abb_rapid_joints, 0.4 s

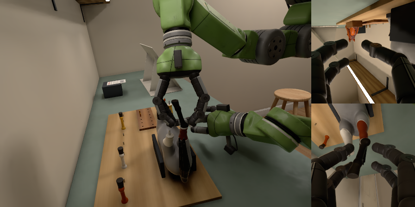R joints -7 11 69 43 141 144 -17, 592 -60 173, 15 31 -94, -91 42 -1, 28, tips 18 -22 147, 18 22 147, -18 22 147, -18 -22 147. L joints -29 7 -3 100 73 -56 -138, 492 -208 79, 35 -91 -22, 94 34 8, 21, tips 18 4 145, 18 -33 147, -18 -33 146, -18 107 125. Torso joints 664. Base. Camera 733 260 359, -24 -89 -38, -94 31 -12
T_ROB_R: MoveAbsJ [-7.2,10.9,69.3,43.1,140.7,144.4,-16.9], vmax, fine, tool0;
T_ROB_R: g_MoveTo 28.0;
T_ROB_R: Set_thumb [18.3,-21.6,146.6];
T_ROB_R: Set_index [18.4,22.3,146.7];
T_ROB_R: Set_middle [-18.4,22.2,146.5];
T_ROB_R: Set_ring [-18.4,-22.2,146.6];
T_ROB_L: MoveAbsJ [-28.7,6.5,-3.4,100.5,73.3,-55.8,-137.9], vmax, fine, tool0;
T_ROB_L: g_MoveTo 21.3;
T_ROB_L: Set_thumb [18.4,4.3,145.1];
T_ROB_L: Set_index [18.4,-32.9,146.8];
T_ROB_L: Set_middle [-18.4,-32.8,146.5];
T_ROB_L: Set_ring [-18.4,106.7,125.1];
Set_torso [663.7];
Set_base [0.0,0.0,0.0];

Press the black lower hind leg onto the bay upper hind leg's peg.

T_ROB_R: MoveAbsJ [-7.2,11.2,69.0,42.9,140.8,144.3,-16.8], vmax, fine, tool0;
T_ROB_R: g_MoveTo 13.4;
T_ROB_R: Set_thumb [18.3,-13.4,146.6];
T_ROB_R: Set_index [18.4,14.5,146.7];
T_ROB_R: Set_middle [-18.4,14.3,146.6];
T_ROB_R: Set_ring [-18.4,-14.4,146.6];
T_ROB_L: MoveAbsJ [-28.3,6.8,-4.0,99.0,75.0,-56.1,-135.8], vmax, fine, tool0;
T_ROB_L: g_MoveTo 21.7;
T_ROB_L: Set_thumb [18.4,4.8,145.3];
T_ROB_L: Set_index [18.4,-33.0,146.7];
T_ROB_L: Set_middle [-18.4,-33.1,146.7];
T_ROB_L: Set_ring [-18.4,106.1,125.7];
Set_base [0.1,-0.1,0.0];
